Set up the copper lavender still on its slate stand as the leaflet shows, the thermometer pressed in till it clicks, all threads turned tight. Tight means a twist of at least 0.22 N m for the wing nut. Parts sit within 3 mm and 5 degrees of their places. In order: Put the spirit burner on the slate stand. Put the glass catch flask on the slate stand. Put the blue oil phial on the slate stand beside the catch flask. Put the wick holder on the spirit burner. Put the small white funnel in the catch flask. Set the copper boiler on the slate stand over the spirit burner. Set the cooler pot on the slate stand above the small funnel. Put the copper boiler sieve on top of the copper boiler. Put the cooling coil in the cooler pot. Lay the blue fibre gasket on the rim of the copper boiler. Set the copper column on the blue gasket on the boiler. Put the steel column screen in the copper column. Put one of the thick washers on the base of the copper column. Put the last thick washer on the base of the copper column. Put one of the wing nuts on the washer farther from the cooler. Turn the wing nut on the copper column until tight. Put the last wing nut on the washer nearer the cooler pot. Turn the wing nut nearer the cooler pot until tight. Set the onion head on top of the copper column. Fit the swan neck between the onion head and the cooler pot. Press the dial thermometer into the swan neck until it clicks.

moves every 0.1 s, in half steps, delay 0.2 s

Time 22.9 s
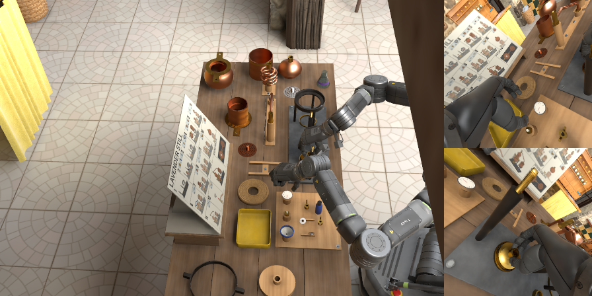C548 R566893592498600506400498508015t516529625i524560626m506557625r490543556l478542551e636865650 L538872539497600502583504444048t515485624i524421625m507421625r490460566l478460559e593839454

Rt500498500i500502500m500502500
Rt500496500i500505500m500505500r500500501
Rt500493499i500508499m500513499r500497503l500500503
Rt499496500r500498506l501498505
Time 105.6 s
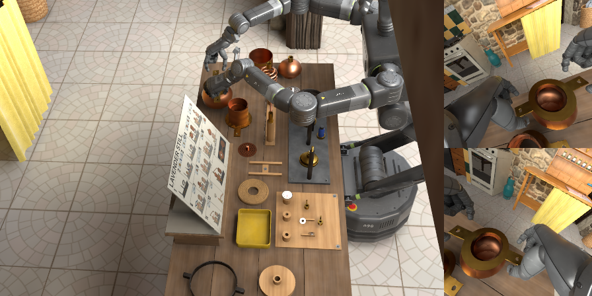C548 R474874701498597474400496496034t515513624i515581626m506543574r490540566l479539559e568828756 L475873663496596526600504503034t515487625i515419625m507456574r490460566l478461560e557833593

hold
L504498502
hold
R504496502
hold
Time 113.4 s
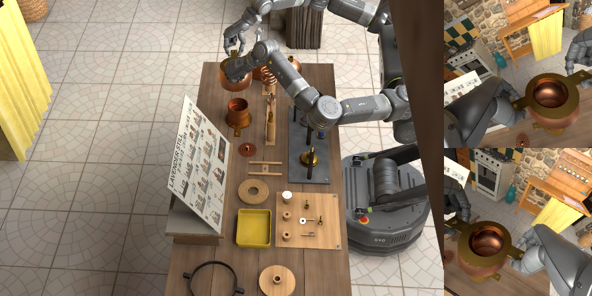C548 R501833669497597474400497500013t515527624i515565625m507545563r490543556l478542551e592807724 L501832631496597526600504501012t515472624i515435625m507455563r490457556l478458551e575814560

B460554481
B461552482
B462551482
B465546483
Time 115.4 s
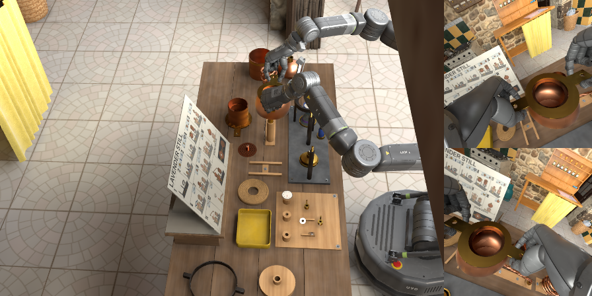C548 R533833635494597475401497512013t515527624i515565625m507545563r490543556l478542551e630807678 L528832597499597526599504489012t515472624i515435625m507455563r490457556l478458551e593814518

R539466478 L540466476
R557466464 L558466463
R569468455500498500500 L569468455500498500500
R573472450e521474516 L575472451
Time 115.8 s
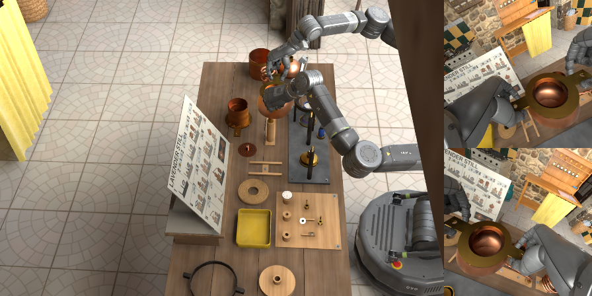C548 R539828630494597475401496512013t515527624i515565625m507545563r490543556l478542551e632803680 L535827592499596526599504489012t516472624i515435625m507455563r490457556l478458551e595812512

R573476450e520474513 L578478451e525494439
R573486450501498498500e518478509 L576486450501498498500e529496441
R572506454501496498500e514488512 L574504453e526506441
R565526457 L568528457499498497500e529516445
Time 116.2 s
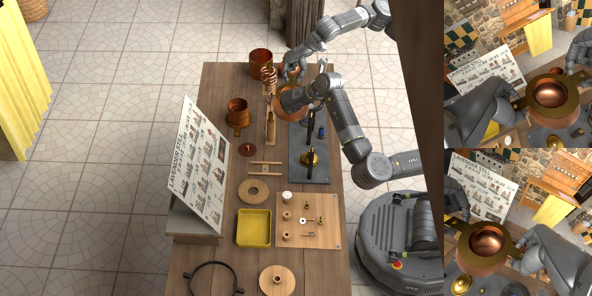C548 R552824621494597475401496511013t515527624i515565625m507545563r490543556l478542551e637798684 L548824583498596526599505490012t515472624i515435625m507455563r490457556l478458551e601811499

R552550466 L554552465
R541568474498498499500 L543570475
R526582484 L529582484
R518582491e493530512 L521584491
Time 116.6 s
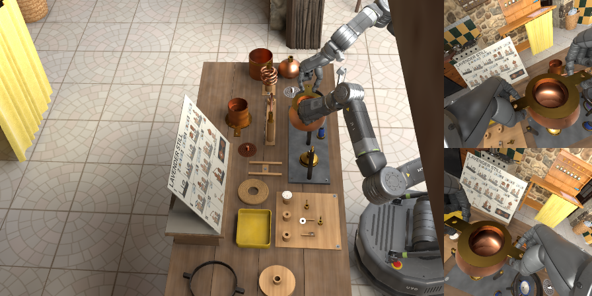C548 R565832613494597476401497510013t515527624i515565625m507545563r490543556l478542551e638800687 L561831575498596527600504491012t515472624i515435625m507455563r490457556l478458551e607817487

R511576497 L514578496500498500500
R508562497500498500500 L507564499500498500500
R504546500 L504544500
R502524501 L502522501
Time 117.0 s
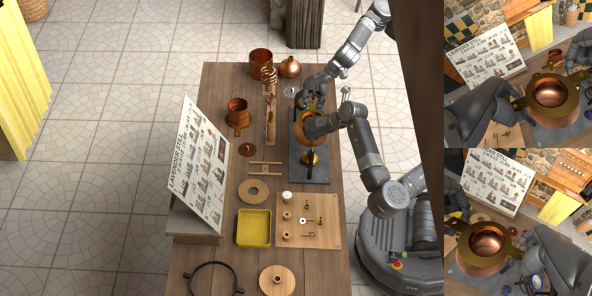C548 R567849611495597475400497509013t515527624i515565625m507545563r490543556l478542551e636806689 L564849572498596527600504492012t516472624i515435625m507455563r490457556l478458551e609824483

R504508502 L504508502
R504500500 L504502502
hold
hold
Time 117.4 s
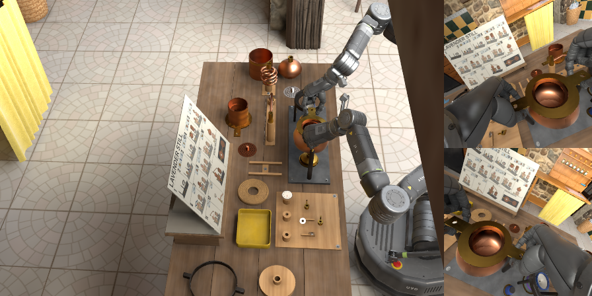C548 R568855611495597475400497508013t515527624i515565625m507545563r490543556l478542551e636809689 L564854572499596527600504492012t515472624i515435625m507455563r490457556l478458551e610826482

R502496501
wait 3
R501498503 L504498502
R501500503500498500500 L504502502500498500500
R501504503 L504504502
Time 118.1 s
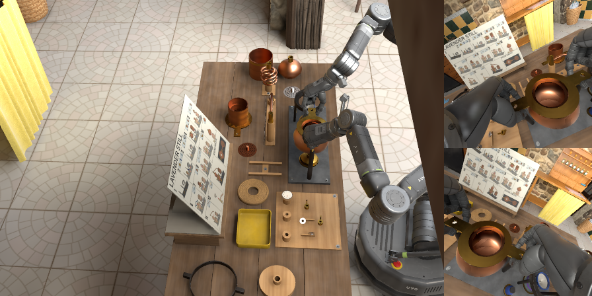C548 R567855610495597475400497508013t515527624i515565625m507545563r490543556l478542551e636809689 L564855572499596526600504492012t515472624i515435625m507455563r490457556l478458551e610826482

R502506501 L504506502
R504506502 L504506502
R504508502 L502508501
R502508501 L502506501
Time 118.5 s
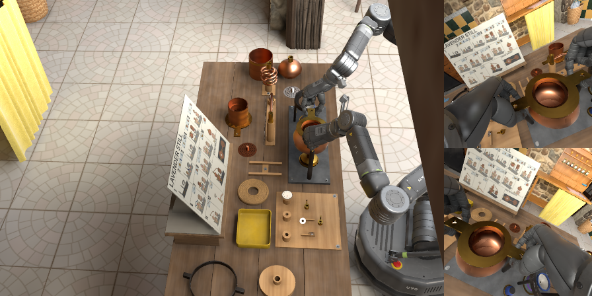C548 R567856611496597475400497507013t515527624i515565625m507545563r490543556l478542551e635810689 L565857573499596526600503493012t516472624i515435625m507455563r490457556l478458551e609827482

R502508501 L504506502
R504506502 L504506502
R504508502 L504508502
R504508502 L504508502
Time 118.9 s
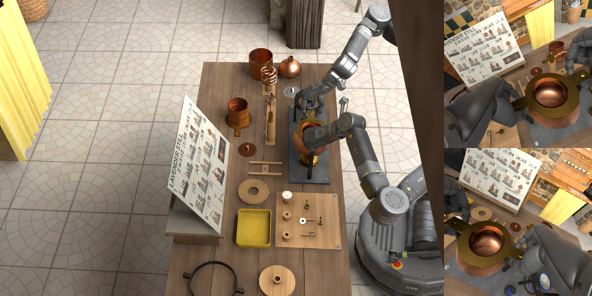C548 R567859611496597475400497507013t515527624i515564625m507545563r490543556l478542551e635811690 L565859572499596526600503493012t516472624i515435625m507455563r490457556l478458551e610828482

R502508501 L502506501
R502506501 L502506501
R504506502e499496497 L502506501
R504506502e499496497 L504506502
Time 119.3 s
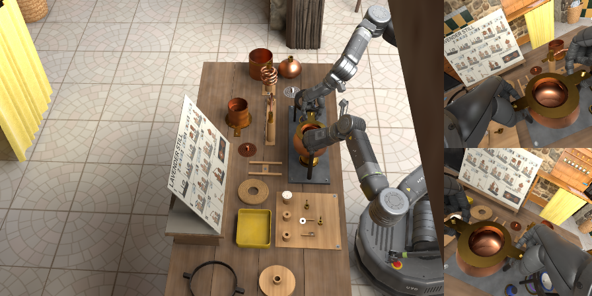C548 R567861611496597475400497507013t515527624i515564625m507545563r490543556l478542551e635813690 L564861573499596527600503493012t516472624i515435625m507455563r490457556l478458551e610829482

R502502501e498502499 L504504502
Le500496500
R504500502
R502496501 Lt503485496i502518494
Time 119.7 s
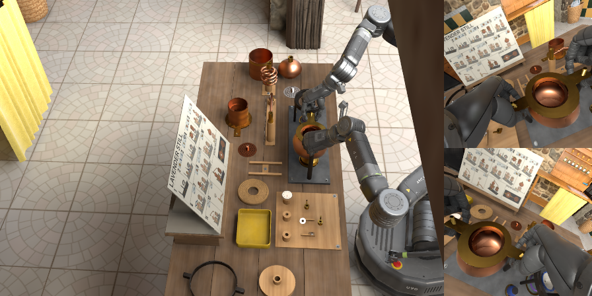C548 R567863611496597475400497507013t515527624i516564625m507545563r490543556l478542551e635812690 L565863573499596526600503493012t516472624i515435625m507455563r490457556l478458551e610829482

hold
hold
L502494501
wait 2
R504498502t501509498i501492498 L502496501t501492498i501509498
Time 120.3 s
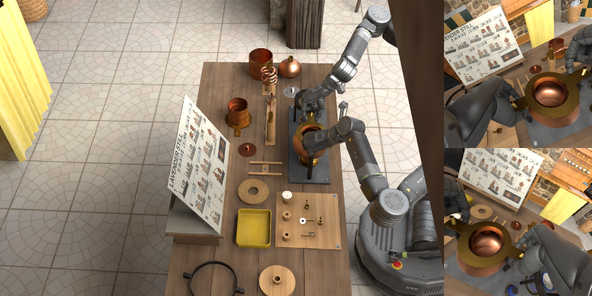C548 R567863611496597475400497507013t515527624i516565625m507545563r490543556l478542551e635812690 L564863573499596527600503493012t516473624i515435625m507455563r490457556l478458551e610829482

Rt500501500i500499500 Lt500499500i500501500
Rt500499500i500501500 L504496502t500501500i500499500
Rt500498500i500501500 Lt500501500i500498500
R502498501t500498500i500502500 Lt500502500i500498500
Rt500497500i500502500 Lt500502500i500498500
Rt500494500i500507500m500499504r500500503l500499503 Lt500506500i500494500m500501504r500500503l500501503
Rt500495500m500498507r500499504 Lm500501506r500501504
Rt500497500m500498507r500498507l501498506 Lr500502507l501502506
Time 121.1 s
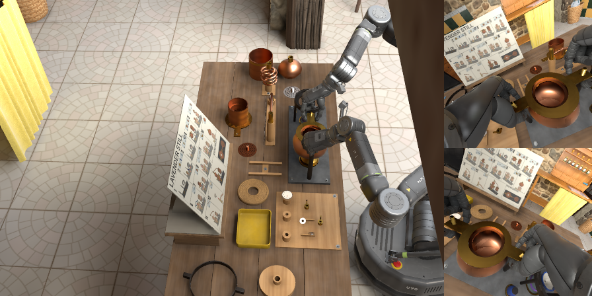C548 R567863611496597475400497507019t515522625i515569625m507545563r490543556l478542551e635812690 L565863573499596527600503493018t515476625i515431626m507455564r490457556l478459551e610829482

Rm500500507r500499504l500499504 Li500498500m499500506
Rr500500504l500500503 Lm499500505r500500503l500500503
Rm500500504r500500502l500500502 Lm500500502r500500502l500500502
Rr500500502 Lm500500503r500500502l500500502
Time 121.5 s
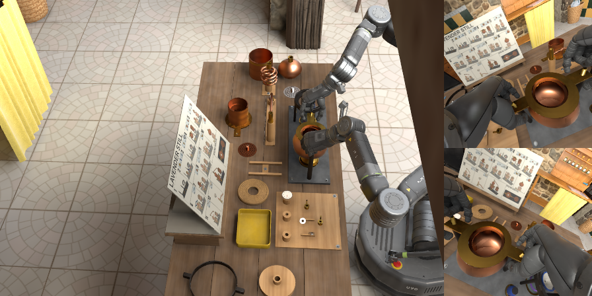C548 R567863611496597475400497507024t515519624i515574625m507544572r490541562l478540557e635812690 L565863573498596527600504493024t515480625i515426626m506456570r490459563l479461557e610829482

Rr500500502 Lm500500504
Rm499500501r500500502l501500501 Lr500500502
Lm500499505r500501501
Rm499501501r500499501 Lm500499505
Rl500499501
Rm500501501 Lm499499505
L501502503
R501500503
L501502503500500500500
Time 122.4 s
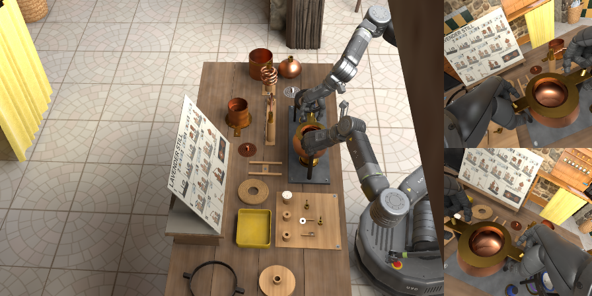C548 R567862611496597475400497507025t515519624i515574625m506544574r490540566l478539560e635812690 L565862572498596527600504493024t515481625i515426626m506457574r490460566l478461559e610829482

Lm500498504
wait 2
R502486501 L503492504
R504472502m501500501 L502480505
R512450504 L499460511499506502500
R528434508 L498446521496512503500m500500499
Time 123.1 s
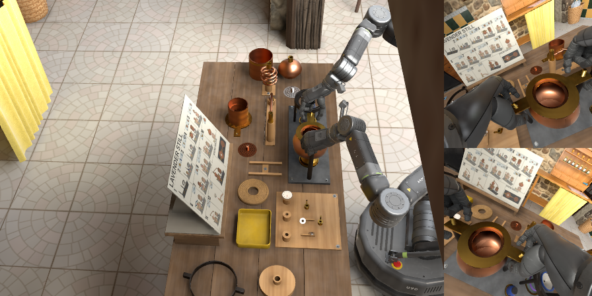C548 R567860611496597475400497507025t515519624i515574625m506544575r490540566l478539560e635811690 L564861573498596527600504493025t515481625i515425626m506456577r490460566l478461559e609828482

R555430515m500500499 L491446543491524504500m500500498
R578436523e545464535 L482454565488534505500
R588450530e552466539 L475466577487542507500m500501498
R585460531 L476476580487544507500
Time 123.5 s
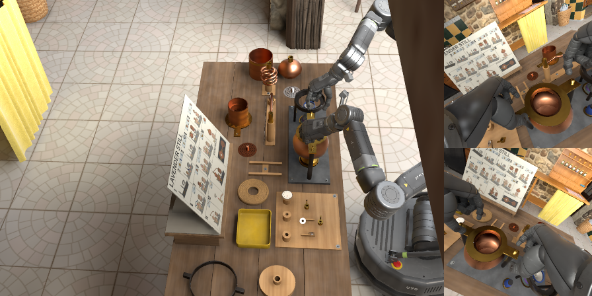C548 R579846614495597475400497507024t515519624i515574625m507544574r490540566l478539560e642805694 L561850583500598520596506473025t515481625i515426626m506456576r490460566l478461559e604824489

R564464534 L477484578486544509500
R535464536 L475488577486544509500
R496464541 L475494577486544509500
R467466541 L477496578489542508500
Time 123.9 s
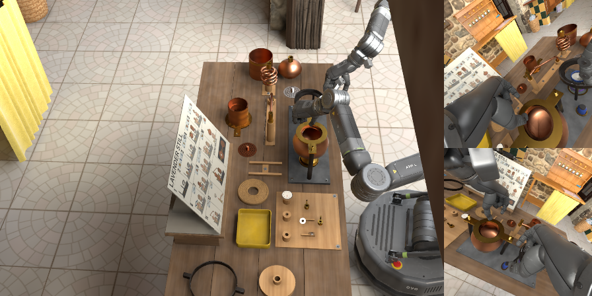C548 R590839622495597475400497507024t515519624i515574625m507544574r490540566l478539560e652801702 L556847599500599510582506444024t515481625i515426626m506457574r490460566l478461559e596821504

R445476541 L478500572490536506500
R438492537e490510497 L481504558493526505500
R446518530502500501500e488516498 L489510537495516504500
R459542522e487526502 L497510519
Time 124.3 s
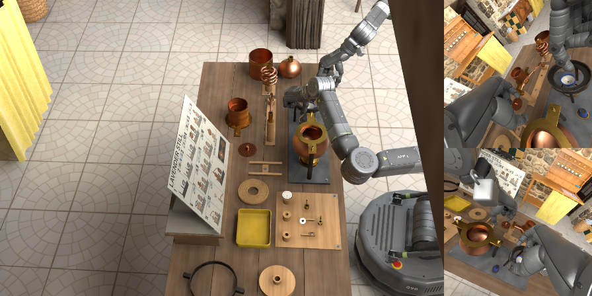C548 R579835629496597475400498507024t515519624i515574625m507544574r490540566l478539560e652803703 L551848611498600504568504426024t515481625i515426626m506457574r490460566l478461559e592821519

R476558512e488532505 L501506507
R487560507e494530508
R496548503e497522505 L501500498500500500500
R500528500
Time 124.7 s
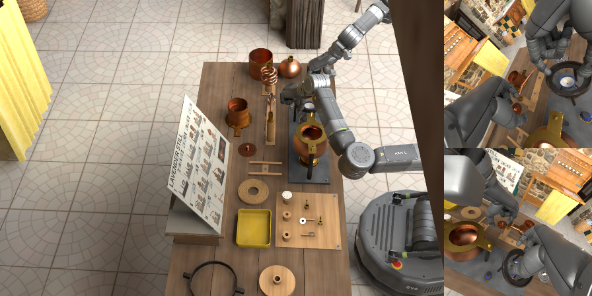C548 R573846633496597476400497507024t515519624i515574625m507544574r490540566l478539560e650808704 L550850614498600503565504424024t515481625i515426626m506457574r490460566l478461559e591822522

R502510496
L504498497
hold
hold
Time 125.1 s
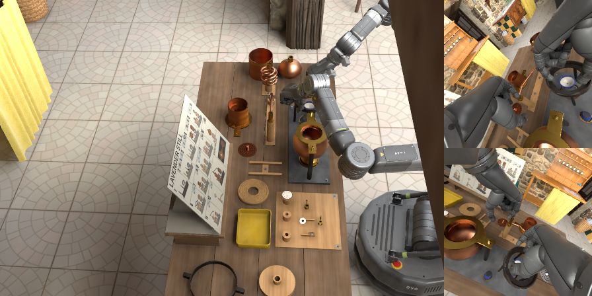C548 R573850633495597476400497507024t515519624i515574625m507544574r490540566l478539560e650810705 L550850614498600503565504424024t515481625i515426626m506457574r490460566l478461559e591822522

hold
hold
hold
R501496498 L501498498
R502496496 L499498497
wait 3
